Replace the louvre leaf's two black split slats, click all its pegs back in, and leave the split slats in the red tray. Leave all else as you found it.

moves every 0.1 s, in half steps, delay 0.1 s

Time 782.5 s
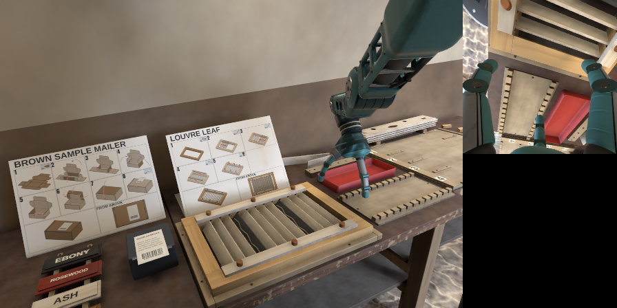C522 R584609448500600500483500599148t500416653i573542653m427542653e571528404

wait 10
R499500502500498500500t500506500i495497500m505497500
R497502500502494501500t500512500i490494500m510494500
R493504502502490501500t500511500i490494500m510494500
R492506501503488503500t500508500i491495500m509495500
R489504504505484504500t500506500i491495500m509495500
R486508501505480504500t500505500i491495500m509495500
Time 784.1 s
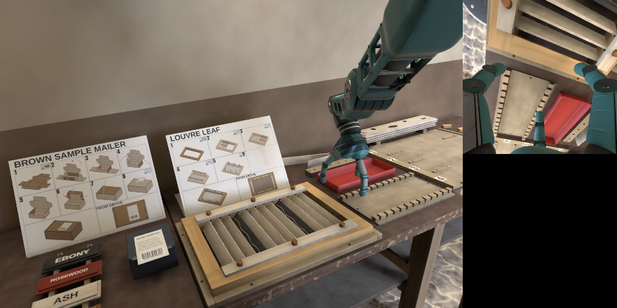C522 R583609448499600501477498597125t500429653i561535653m439535653e570529403

R483508504505476504500t500506500i491495500m509495500
R482510503505472504500t500507500i491495500m509495500
R480510499506468505500t500508500i490494500m510494500
R478512495506466505500t500508500i490494500m510494500
R478510492507464504500t500508499i490494497m510494497
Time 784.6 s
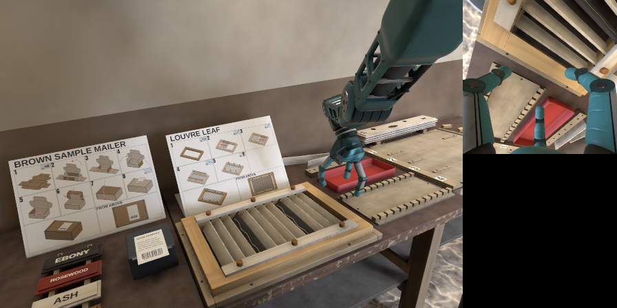C522 R578611449494600505456493589096t500440653i547527653m453527653e567535399

R476508491507462504500t500508500i490494492m510494492
R477508484506462502500t500508500i490494488m510494488
R477506481506464502500t500510497i490494487m511494487
R481504476504464501500t500512492i490494492m510494492
R482500472504464498500t500511489i491495496m509495496
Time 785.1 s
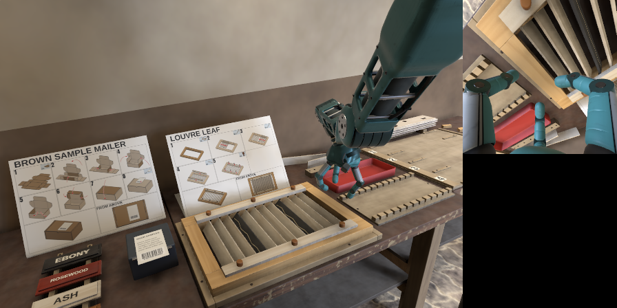C522 R572614446489599508430487570060t500453652i530517641m471517641e563545388

R483498468504464498500t500512488
R485496464503464497500t500511491
R489494463503466497500t500508496
R489492463501468496500t500506499
R491494461501468496500t500502501
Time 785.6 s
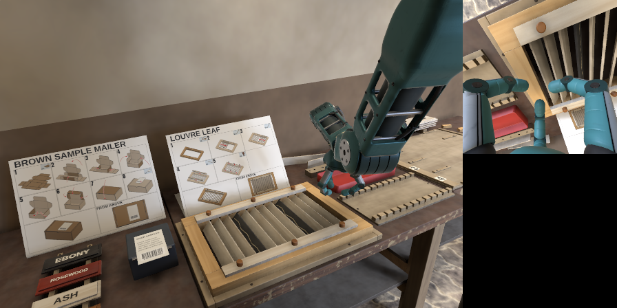C522 R568613437489599507411487543034t500472637i521512637m479512637e560553375

R494496461499468494500t500496501i494497497m506497497
R498498462499470494500t500502500i499500500m501500500
R498500462499472494500
R501506462498474493500t500504499
R502508463498474493500
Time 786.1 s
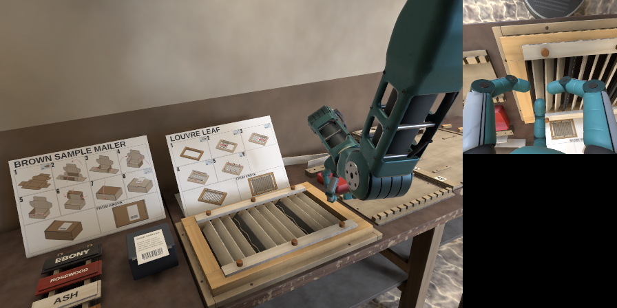C522 R567612427492600504402491517029t500475637i519511636m481511636e559559362

R503510468498476493500
R503512471498478493500
R502514476498480493500
R502512478499482494500
R501510483500486497500
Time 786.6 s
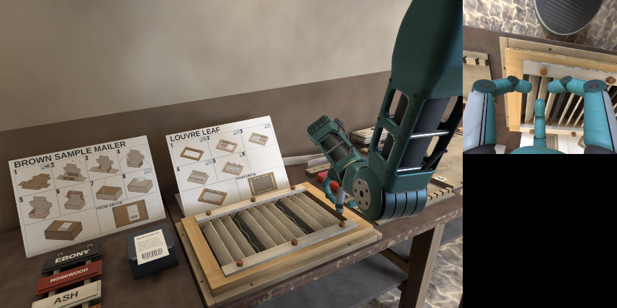C522 R568614419498600501400498496030t500477637i520511637m480511637e558561352

R502510486498490499500
R500508490498492499500
R501506493
R501502496500498497500
hold
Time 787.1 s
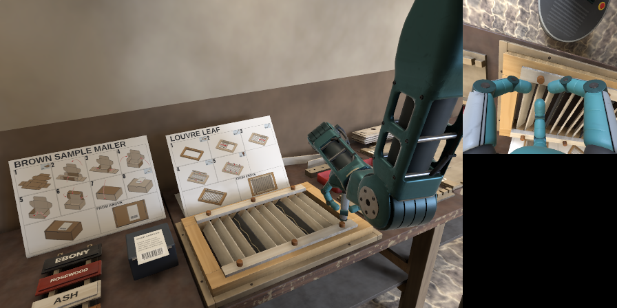C522 R568617416499600500401499487030t500477637i520511637m480511637e559562348

hold
hold
hold
R499506502
R499514502
R496524502
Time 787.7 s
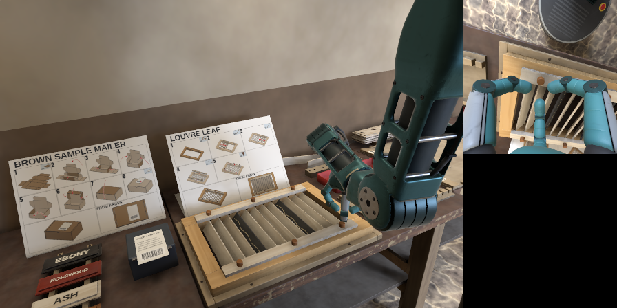C522 R568618415500600500401500487030t500477637i520511637m480511637e559562348

R497530500
R497532500
R500528500
R500522500
R500516500
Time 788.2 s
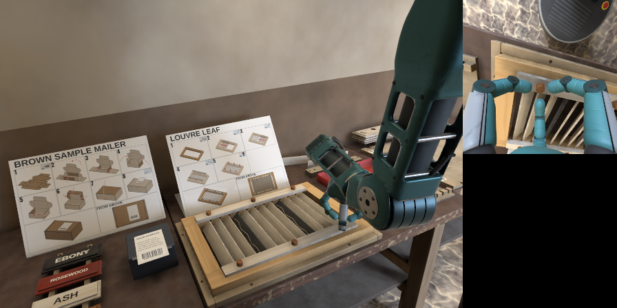C522 R568625416500600500401500487030t500477637i520511637m480511637e559562348

hold
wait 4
Rt500501500i499499500m501499500
Rt500504498i495497497m505497497
Rt500502500i498499500m502499500
Rt500503499i496498498m504498498
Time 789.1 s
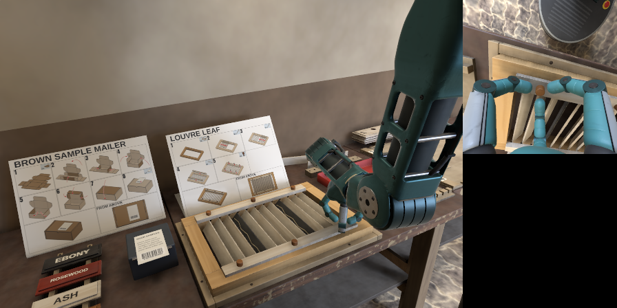C522 R568626416500600500401500487026t500478636i518511636m482510636e559562348

R500502500t500506497i493496496m507496496
R500506500t500500499i499500500m501500500
R500508500t500498502i503502503m497502503
R499510502i505503504
R499508502i503502502
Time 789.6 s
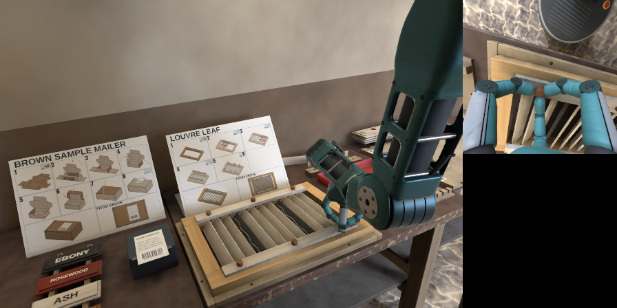C522 R568627415500600500401500487020t500481635i515509635m485509635e559562348

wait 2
Rm498501501
hold
Ri502501501m497501501
hold
Rt500499501
Rm498501501
Rt500504501i497498501m503498501
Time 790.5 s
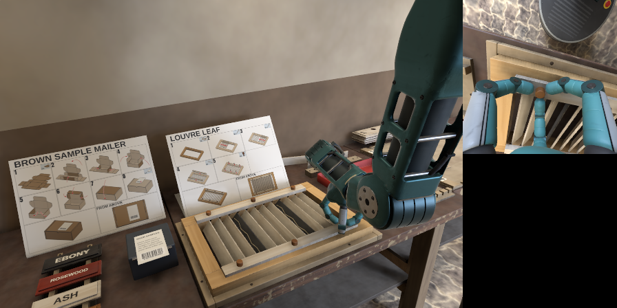C522 R568628416501600500401501487024t500480636i517510636m483510636e558562349

hold
Rt500504500i496498500m504498500
Rt500504500i496498500m504497500
Rt500504500i500500501m504498500
Rt500501499i497498498m503499498
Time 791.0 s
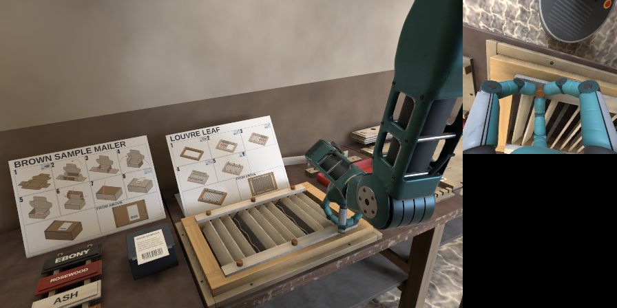C522 R568628416501600500401501487014t500485636i514508636m487507636e558562349

Rt500506495i490494493m508495493
Rt500511491i484490486m514492487
Rt500512491i483490486m516491487
hold
R500498500
R500488500
R500478500i483490486
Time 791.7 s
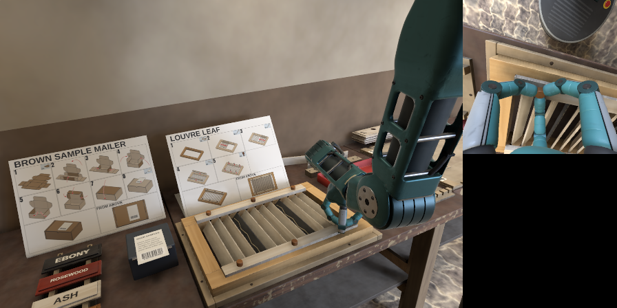C522 R568628416500600500401500487011t500486635i513507635m489506635e558562349

R500472500502500501500
R500474500
Rt500510492i484490486m514492487
R500494500
R500500500
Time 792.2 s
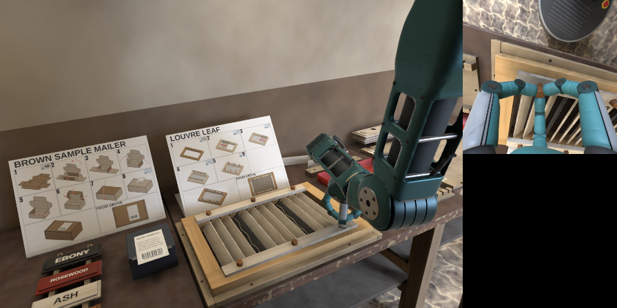C522 R567623416500600501401500487011t500486635i513507636m489506635e559562348

hold
Rt500505497i491495494m508496495
Rt500500501i499500500m501500500
Rt500499500i501500500m499500500
Rt500498499i501501500m498501500
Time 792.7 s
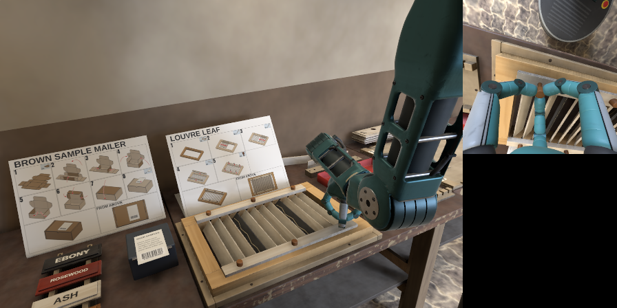C522 R567623416500600500401500487012t500486636i513507636m489506636e559562348

Rt500498499i502501499m498501499
Rt500497500i502501500m498501500
Rt500497500i503502500m497502500
Rm497502500
Rt500498501m497502501
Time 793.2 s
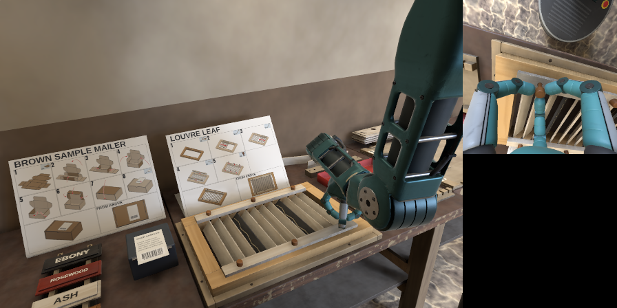C522 R567623416500600500401500487019t500482635i516509636m486508636e559562348

hold
R500496500
R500490500
R496478499500498500500
R490468497498496499500
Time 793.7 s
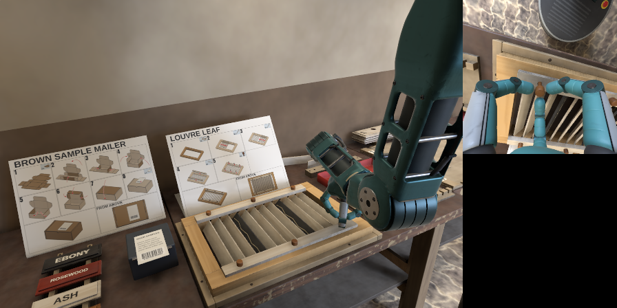C522 R567622416500600500401500487024t500480636i517510636m483510636e559562348

R471464489498488499500
R444468477500476500500
R417478465500466500500
R400488458500460500500
R394502456499458502500
